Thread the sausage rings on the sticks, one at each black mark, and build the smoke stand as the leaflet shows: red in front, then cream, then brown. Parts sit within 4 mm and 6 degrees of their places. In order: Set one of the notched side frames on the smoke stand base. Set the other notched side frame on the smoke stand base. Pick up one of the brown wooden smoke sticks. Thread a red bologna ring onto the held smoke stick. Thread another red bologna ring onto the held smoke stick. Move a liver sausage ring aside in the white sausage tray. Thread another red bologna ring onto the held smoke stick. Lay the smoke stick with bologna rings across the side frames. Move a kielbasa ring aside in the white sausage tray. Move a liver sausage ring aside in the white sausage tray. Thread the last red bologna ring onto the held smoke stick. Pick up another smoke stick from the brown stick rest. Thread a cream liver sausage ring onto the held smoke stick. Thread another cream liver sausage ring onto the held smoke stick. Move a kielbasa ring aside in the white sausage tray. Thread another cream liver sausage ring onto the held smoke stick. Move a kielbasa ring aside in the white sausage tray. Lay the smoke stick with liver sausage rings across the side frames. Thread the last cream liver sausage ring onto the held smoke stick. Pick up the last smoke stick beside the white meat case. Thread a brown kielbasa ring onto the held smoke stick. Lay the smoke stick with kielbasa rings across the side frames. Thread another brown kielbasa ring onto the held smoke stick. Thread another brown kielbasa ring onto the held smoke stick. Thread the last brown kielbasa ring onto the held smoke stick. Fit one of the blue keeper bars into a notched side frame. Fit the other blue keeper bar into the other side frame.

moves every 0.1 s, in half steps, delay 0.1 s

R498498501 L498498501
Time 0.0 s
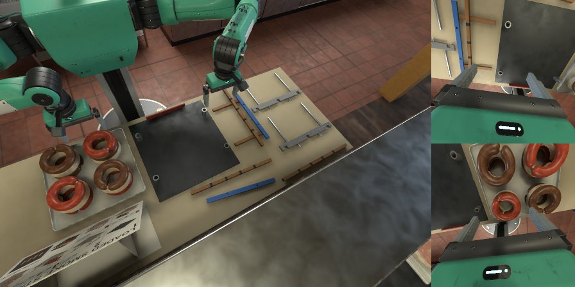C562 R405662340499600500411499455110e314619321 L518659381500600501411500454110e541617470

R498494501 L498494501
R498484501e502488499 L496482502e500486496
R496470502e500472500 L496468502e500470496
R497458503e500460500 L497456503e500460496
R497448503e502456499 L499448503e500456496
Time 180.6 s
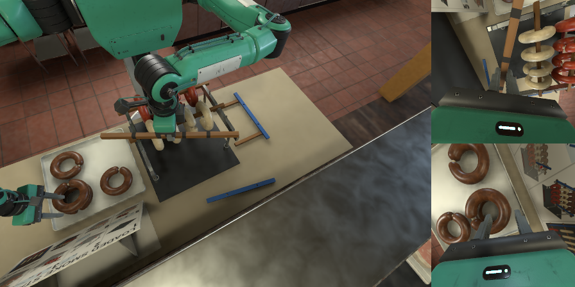C562 R382699288531594516523509403050e311603343 L480636325501600499494501600013e546595389

hold
hold
L502498504
L504498505
hold
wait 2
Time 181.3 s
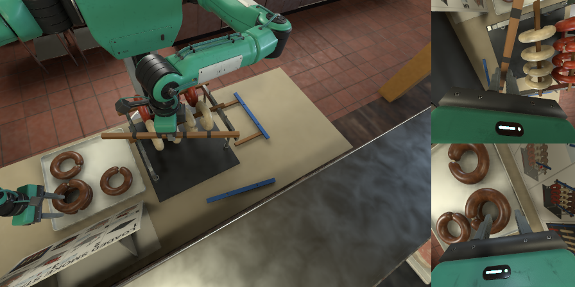C562 R382699288531594516523509403050e311603343 L480636326501600499494501600013e547595389

R506512504498500501500
R511526506
R514530507498500501500
R511528506
R510526507497500499500 L500498504
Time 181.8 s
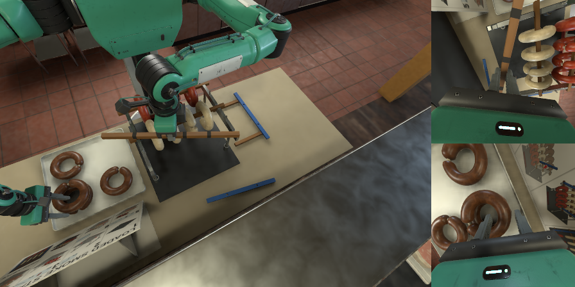C562 R384704289531594515523508403050e313604342 L480636326501600499494501600013e547595389

R508524507
R507512506
R503502503
hold
R501496502500500500460
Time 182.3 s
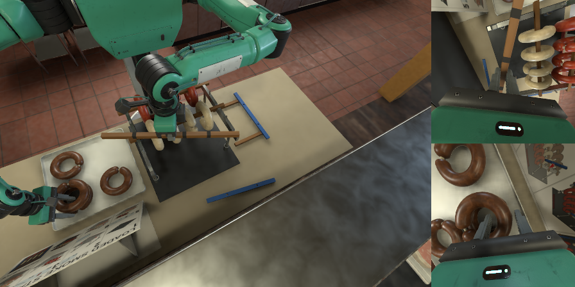C562 R386709289531594514523507403050e315606340 L480636326501600499494501600013e547595389

R501496502500500500460
R501498502500500500460
R499498503500500500490
R499498503498500501490
R502498504498500501490
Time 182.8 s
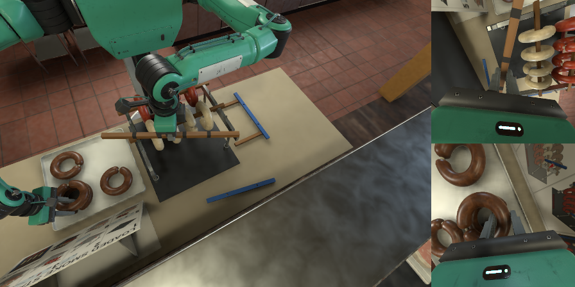C562 R386709289531594514523507403033e315606340 L480636326501600499494501600013e547595389

R502498504500500500490
hold
hold
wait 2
R502476504
R504452505500500496500
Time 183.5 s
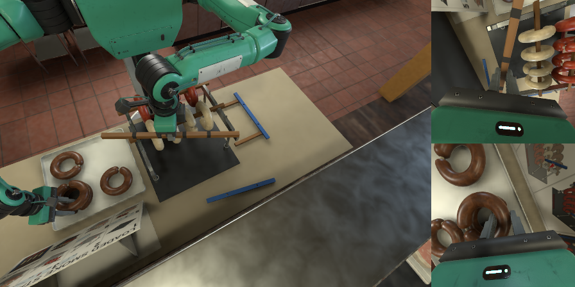C562 R386709289531594514523507403032e315606340 L480636326501600499494501600013e547595389

R518424511505504482500
R534406522510508469500 L502496504500500500500
R548408533513510457500
R558418535516512444500
R562422535518512439500
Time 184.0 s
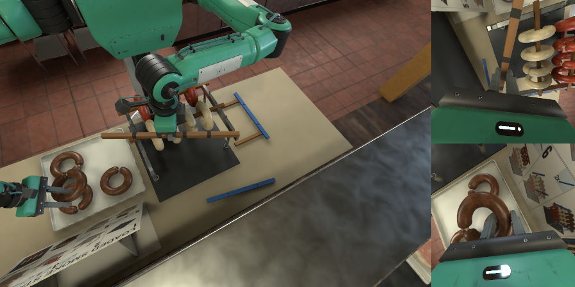C562 R394688294556581518518509402032e307604348 L480636326501600499494501600013e547595389

R562420535518512439500
R560418534516512440500
R558418535516514438500
R555418534516514438500
R554418532518514439500 L500498504
